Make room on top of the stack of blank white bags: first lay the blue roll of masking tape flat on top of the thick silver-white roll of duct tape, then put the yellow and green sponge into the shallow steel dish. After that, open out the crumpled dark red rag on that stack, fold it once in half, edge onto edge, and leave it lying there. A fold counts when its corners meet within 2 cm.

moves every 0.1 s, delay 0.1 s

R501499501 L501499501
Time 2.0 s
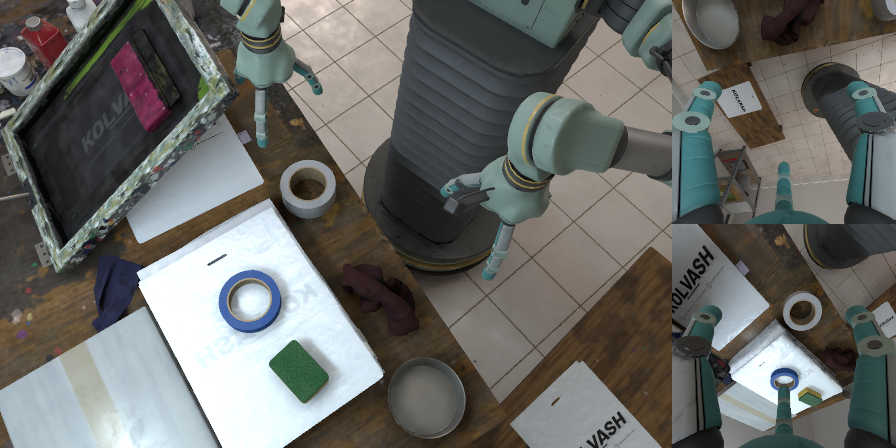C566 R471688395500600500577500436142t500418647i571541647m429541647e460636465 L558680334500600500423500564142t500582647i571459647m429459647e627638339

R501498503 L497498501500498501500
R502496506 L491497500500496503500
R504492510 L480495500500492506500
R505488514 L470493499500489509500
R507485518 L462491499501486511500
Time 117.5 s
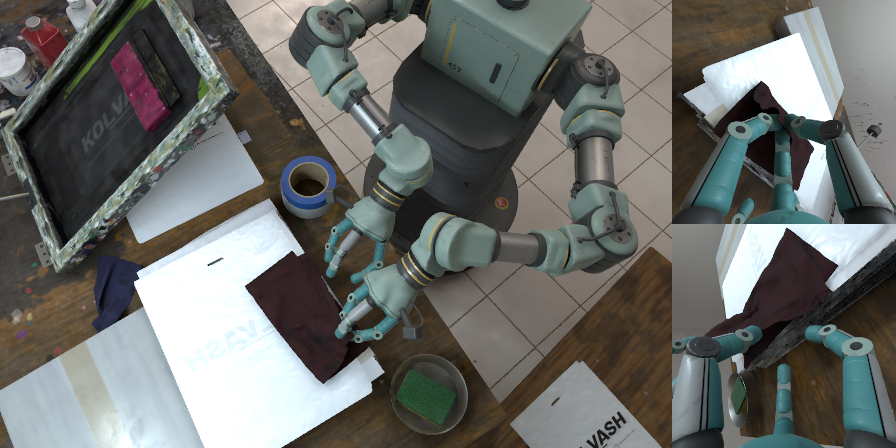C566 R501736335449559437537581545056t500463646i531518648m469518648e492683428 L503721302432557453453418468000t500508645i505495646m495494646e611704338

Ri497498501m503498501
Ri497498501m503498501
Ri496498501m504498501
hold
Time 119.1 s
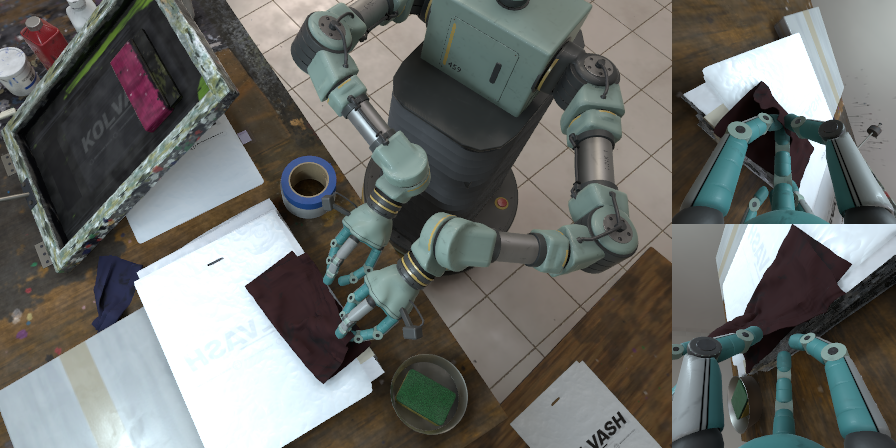C566 R499736331449559437537581545027t500464646i512507648m488507648e492685426 L503721302432557453453418468000t500508645i505495646m495494646e611704338

R488500488m503498499
R486499490
R486498492
R485498494
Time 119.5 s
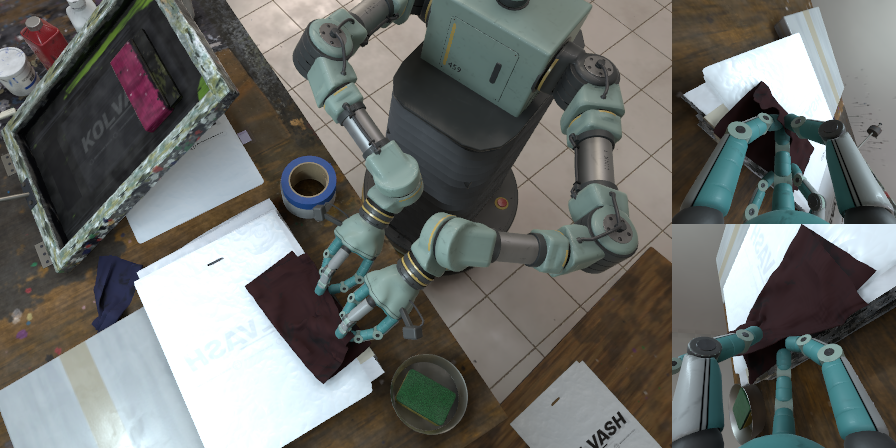C566 R496737327449559437538581545022t500464646i509505647m491505647e493688425 L503721302432557453453418468000t500508645i505495646m495494646e611704338

R486499500
R488499506
R490498512
R491498515
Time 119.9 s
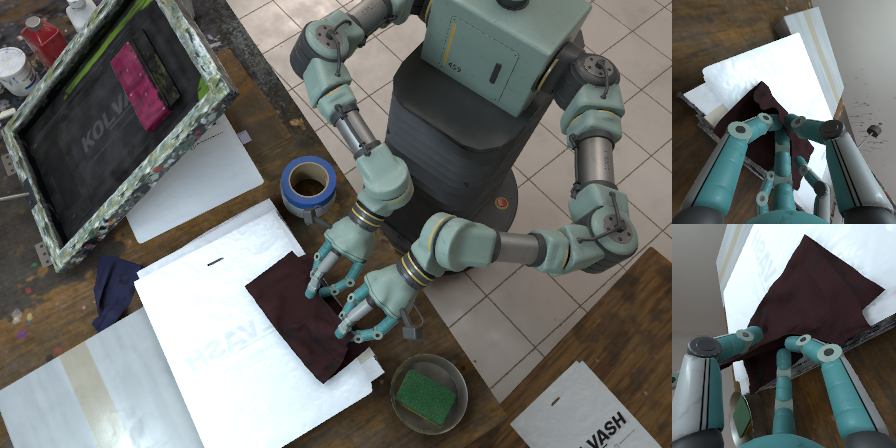C566 R491737326449559437537581545021t500464646i509505647m491505647e492689425 L503721302432557453453418468000t500508645i505495646m495494646e611704338

R491498516
R492499516
R492499516
R492499516
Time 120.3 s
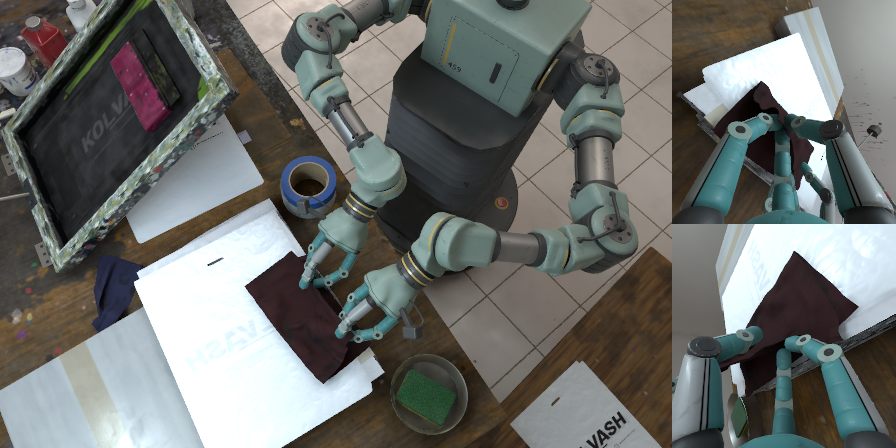C566 R488737330449559437537581545021t500464646i509505647m491505647e488688429 L503721302432557453453418468000t500508645i505495646m495494646e611704338

R492498516e491496510
R492498516
R492498515
R492499515
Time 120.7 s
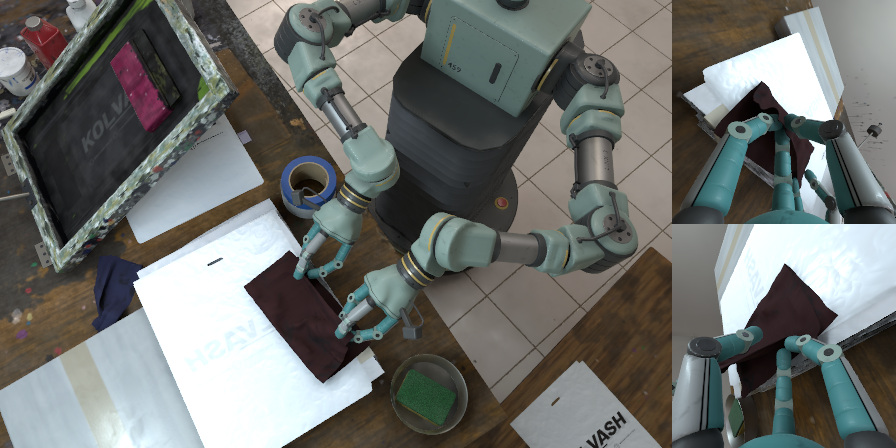C566 R486737335449558437537581545021t500464646i509505647m491505647e484687433 L503721302432557453453418468000t500508645i505495646m495494646e611704338

R494499512
R495499509
hold
hold
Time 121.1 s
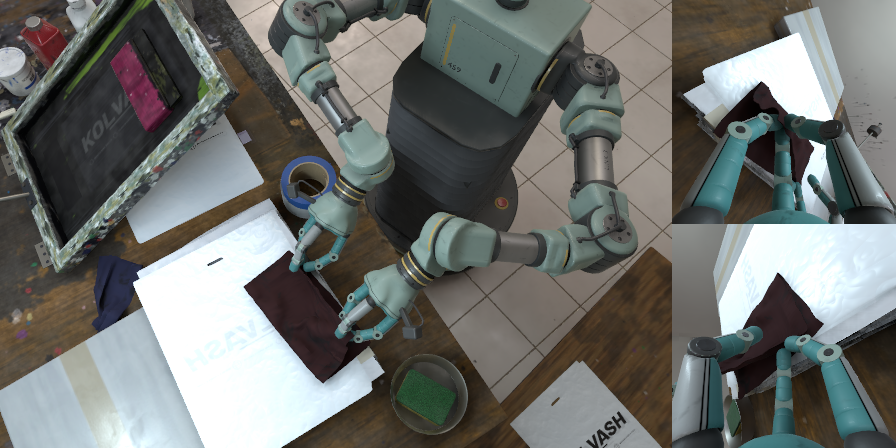C566 R484737338449559437537581545021t500464646i509505647m491505647e481686436 L503721302432557453453418468000t500508645i505495646m495494646e611704338

R500498501
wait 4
Rt500490500
Rt500489501
Rt500489500
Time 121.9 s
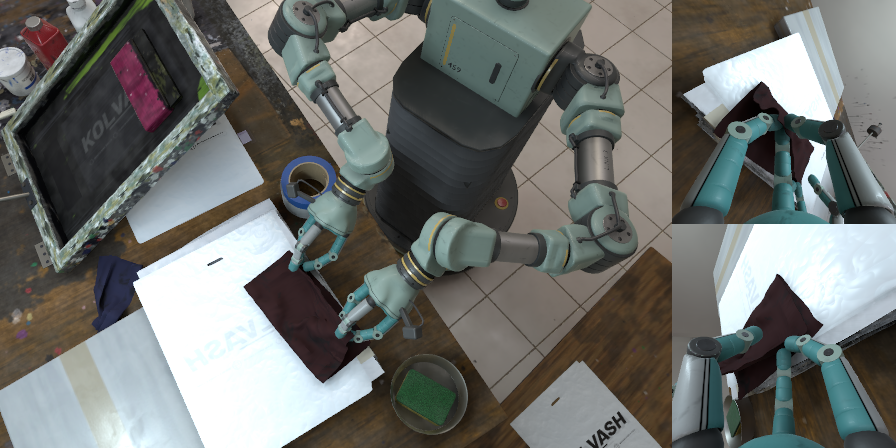C566 R484737338449559437537581545022t500462646i509505647m491505647e481686436 L503721302432557453453418468000t500508645i505495646m495494646e611704338

Rt500493500
hold
hold
Rt500499500
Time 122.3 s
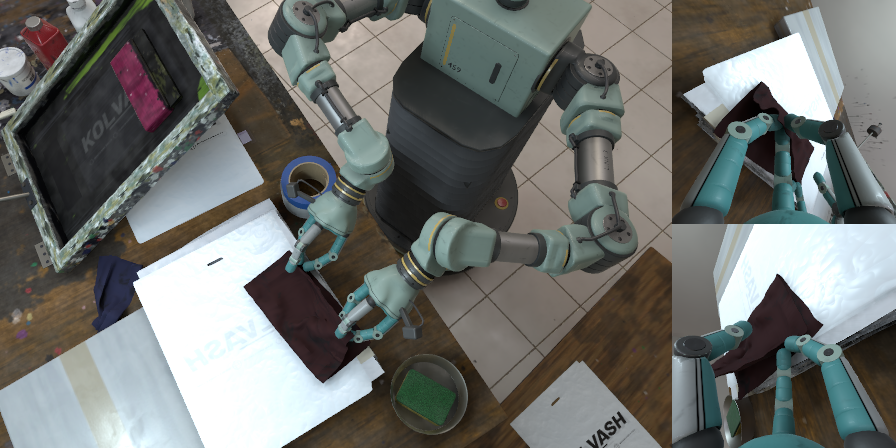C566 R484737338449559437537581545031t500450647i509505647m491505647e481686436 L503721302432557453453418468000t500508645i505495646m495494646e611704338

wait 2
R505499502499502501500
R510500502499503501500
R516501500498505502500
R518502497498506502500e521495482
R519502492498507502500e528493478
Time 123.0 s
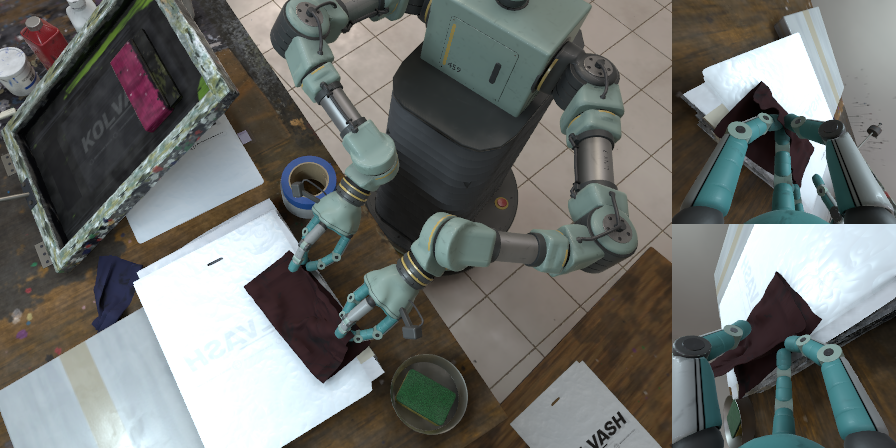C566 R486737338447558438538582543031t500450647i509505647m491505647e483685434 L503721302432557453453418468000t500508645i505495646m495494646e611704338

R518501489498507502500e530495477
R516501488498507501500e529500477
R514502489498506501500e525505479
R510501492499504501500e517506485
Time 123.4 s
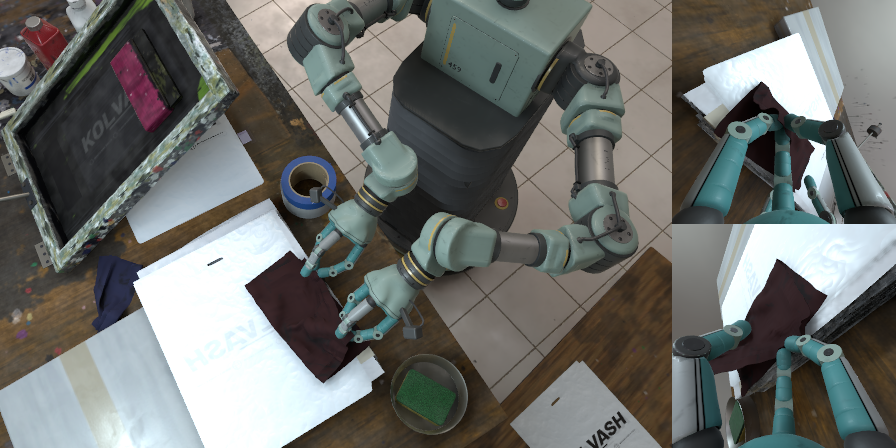C566 R492738335441555441539583539031t500450647i509505647m491505647e492683428 L503721302432557453453418468000t500508645i505495646m495494646e611704338

L499498502
hold
hold
hold
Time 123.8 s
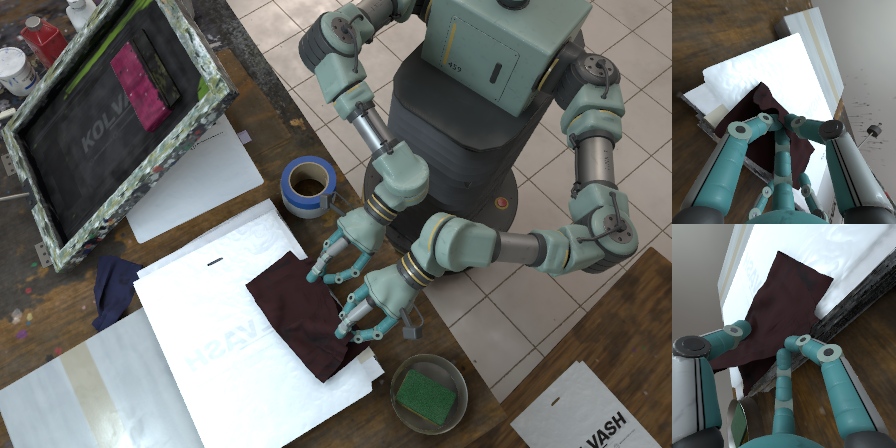C566 R494738333438554443540584537031t500450647i509505647m491505647e496683424 L503721302432557453453418468000t500508645i505495646m495494646e611704338

hold
R503499504500500499500 L500494502
R505500506501500499500 L500490502
R505500508 L500485502
R504499507 L501483502
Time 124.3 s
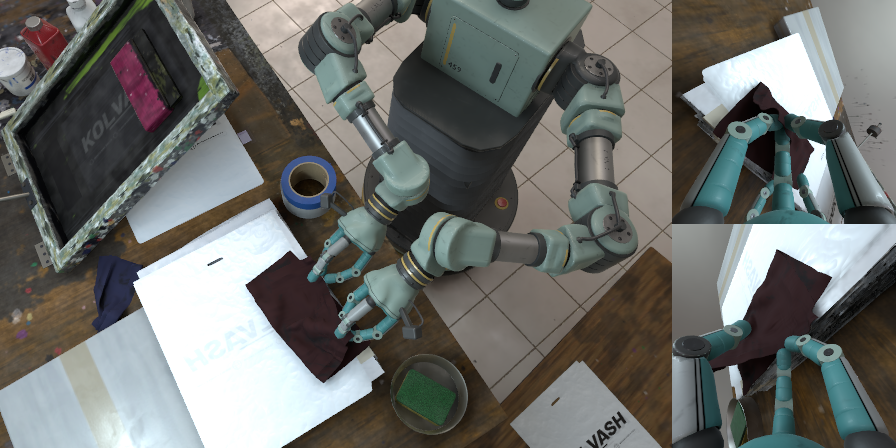C566 R495739334439555443540584537031t500450647i509505647m491505647e496683425 L503720302432557453453418468000t500508645i505495646m495494646e611703339

R501499507 L501482501
R500499506 L501482501
R499500506 L500482501
R499500505 L500484501
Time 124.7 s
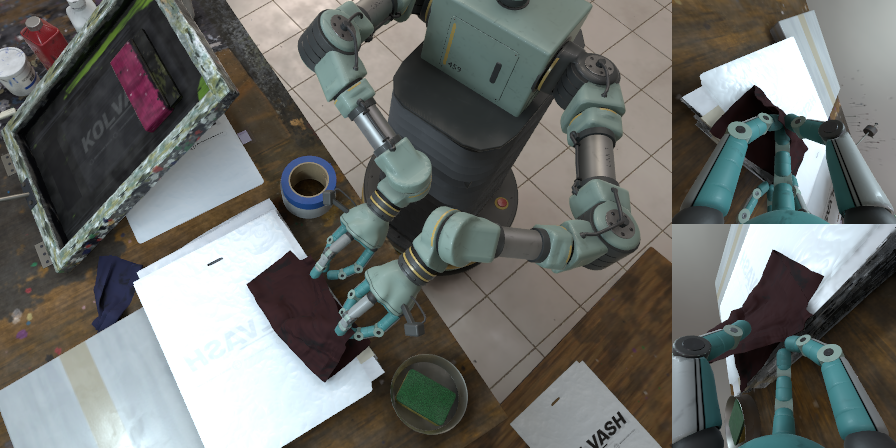C566 R496739335439555443541583537031t500450647i509505647m491505647e496682425 L503715302432557453453418468000t500508645i505495646m495494646e610701339

L500488501
R500499503
hold
hold
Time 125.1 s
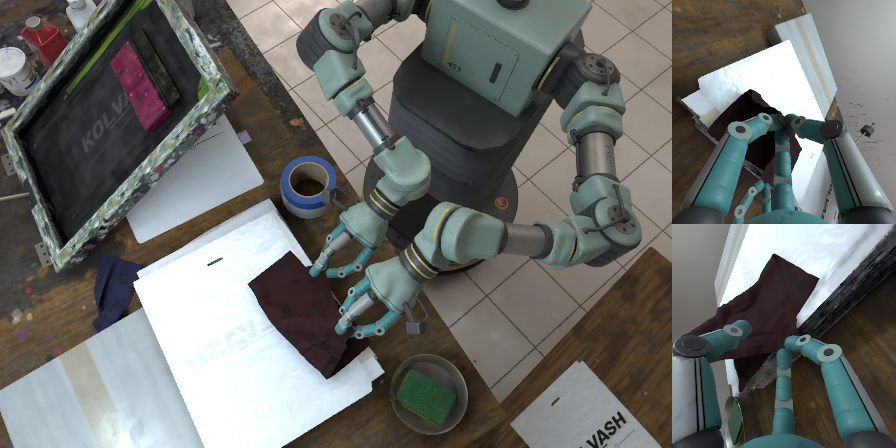C566 R495739336439555443541583537031t500450647i509505647m491505647e496682425 L503711301432557453453418468000t500508645i505495646m495494646e610698339

hold
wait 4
R505500504 L501499503
R510501506499500501500 L502499503
R516503508498500501500 L503499504
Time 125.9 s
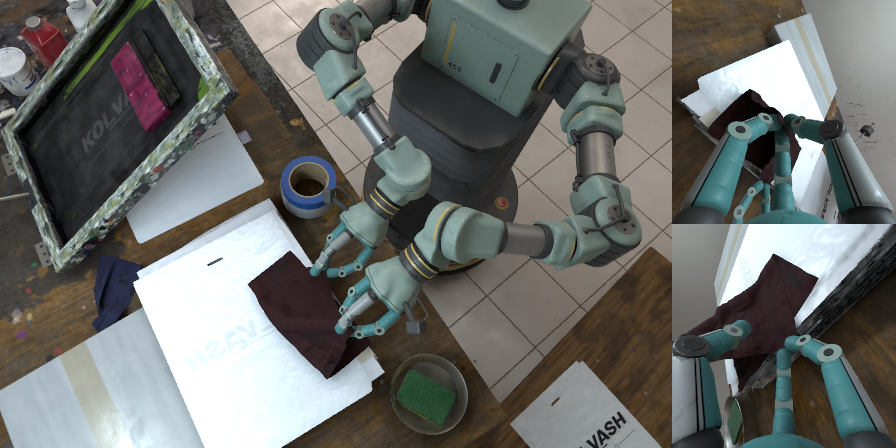C566 R496740337439555443541583537031t500450647i509505647m491505647e496682425 L503711302432557453453418468000t500508645i505495646m495494646e610698340

R517504509498500502500e512497494 L504499504
R516507508e514496493 L507500507
R514510506499500501500e514497493 L510501510
R511512505 L513502513
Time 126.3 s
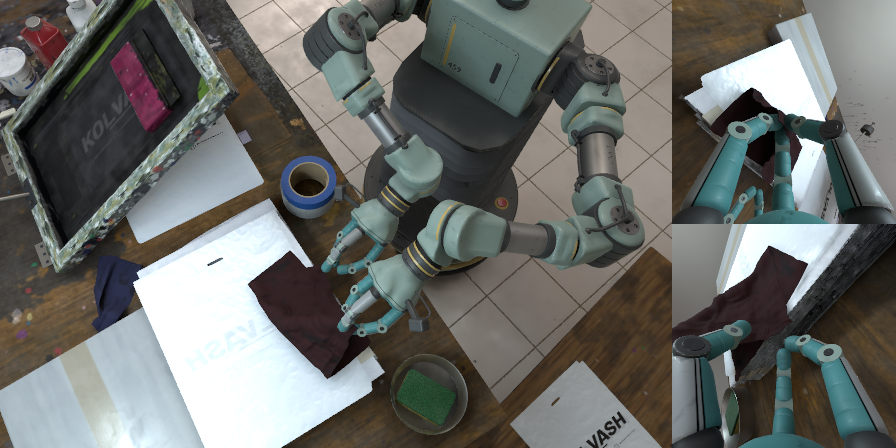C566 R501742339438553442539585536031t500450647i509505647m491505647e499681424 L504712303432557453453418468000t500508645i505495646m495494646e611698339

R510513504 L514503514
R508512503 L514504514
R507511503 L513504513
R505508502 L509502510
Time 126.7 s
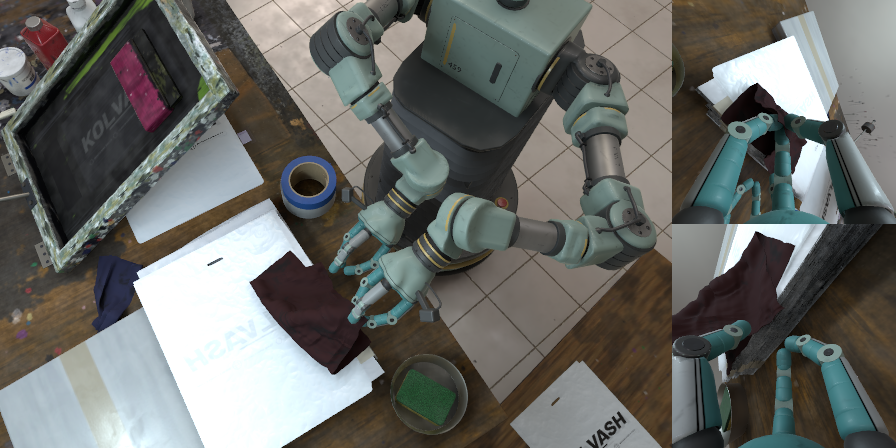C566 R504746340438553442539585536031t500450647i509505647m491505647e502681422 L509713307432557453453418468000t500508645i505495646m495494646e616699338

hold
hold
hold
hold
hold
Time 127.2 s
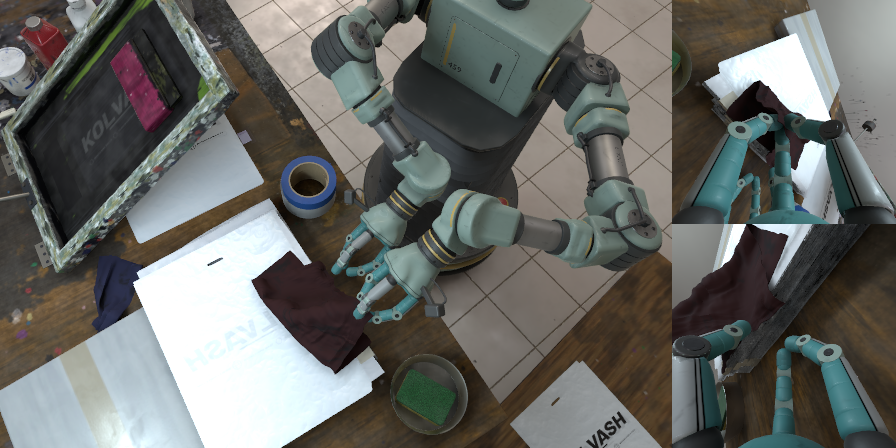C566 R505748340438553442539585536031t500450647i509505647m491505647e502682421 L510714308432557453453418468000t500508645i505495646m495494646e618700338

hold
R494498502500502500500
R488498503500503500500
R482498503500505500500
R481498503500505500500
R481498502499504500500
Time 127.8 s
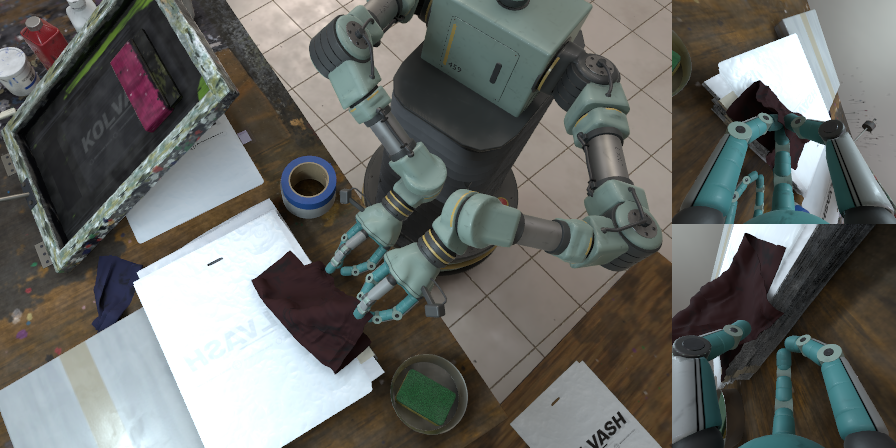C566 R502748340436553445540585535031t500450647i509505647m491505647e501683422 L510714308432557453453418468000t500508645i505495646m495494646e618699338

R483498501499503500500
R485498499
R488498498
R489498497500501500500
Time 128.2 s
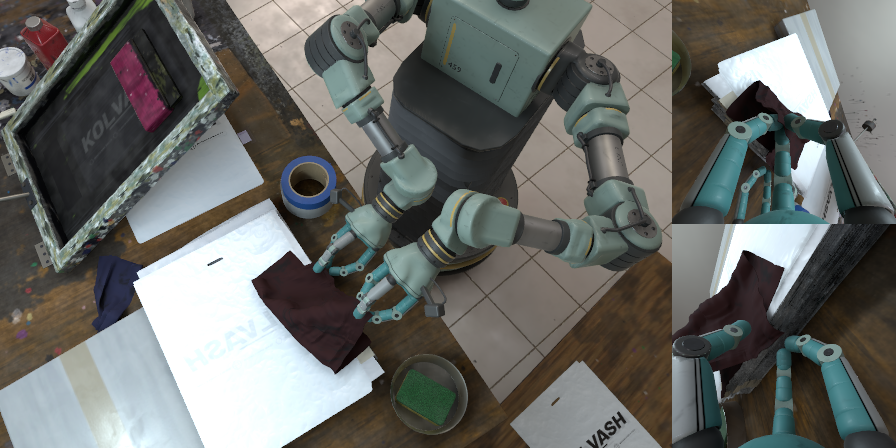C566 R496748340434553446541585533031t500450647i509505647m491505647e499683423 L510714308432557453453418468000t500508645i505495646m495494646e618699338

R491498497
R494496498
R497494499
R500492501
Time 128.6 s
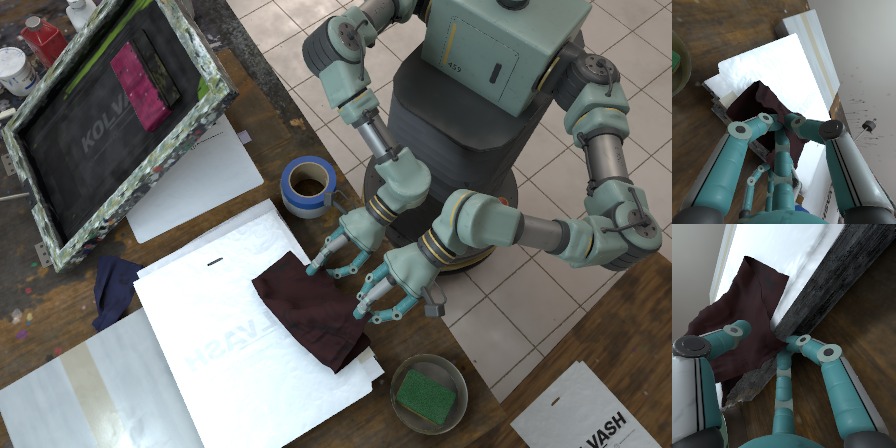C566 R493747339434553447542585533031t500450647i509505647m491505647e498684423 L510714308432557453453418468000t500508645i505495646m495494646e618700338

R501491502
R502491502
R502491502
R502490501
